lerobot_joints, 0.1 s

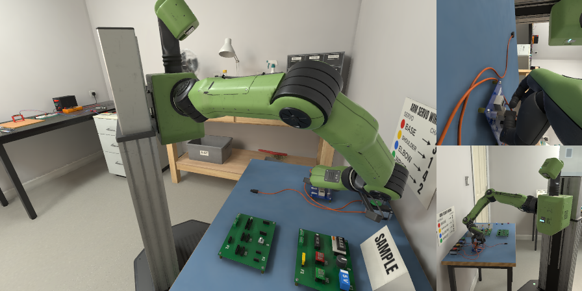R joints -47 106 84 73 -14, 399 -373 27, 58 53 -62, -64 77 6, 7, tips 16 32 106, 18 62 108, 7 44 67, -10 40 60. Torso joints 502. Base. Camera -115 -754 405, 36 85 -38, 91 -41 -5
{"j1.pos": -47.0, "j2.pos": 106.0, "j3.pos": 84.4, "j4.pos": 72.7, "j5.pos": -14.4, "grip.pos": 7, "thumb_x.pos": 16.3, "thumb_y.pos": 31.6, "thumb_z.pos": 106.0, "index_x.pos": 18.0, "index_y.pos": 62.5, "index_z.pos": 107.6, "middle_x.pos": 6.6, "middle_y.pos": 44.2, "middle_z.pos": 67.4, "ring_x.pos": -10.2, "ring_y.pos": 40.3, "ring_z.pos": 60.1, "t1.pos": 501.9, "forward.pos": 0.0, "left.pos": 0.0, "turn_left.pos": 0.0}

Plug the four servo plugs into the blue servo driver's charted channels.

{"j1.pos": -47.6, "j2.pos": 107.3, "j3.pos": 82.9, "j4.pos": 75.9, "j5.pos": -12.6, "grip.pos": 11, "thumb_x.pos": 17.1, "thumb_y.pos": 29.1, "thumb_z.pos": 106.0, "index_x.pos": 17.4, "index_y.pos": 65.4, "index_z.pos": 107.5, "middle_x.pos": 6.6, "middle_y.pos": 43.8, "middle_z.pos": 72.8, "ring_x.pos": -10.3, "ring_y.pos": 40.3, "ring_z.pos": 64.2, "t1.pos": 501.9, "forward.pos": 0.0, "left.pos": 0.0, "turn_left.pos": 0.0}
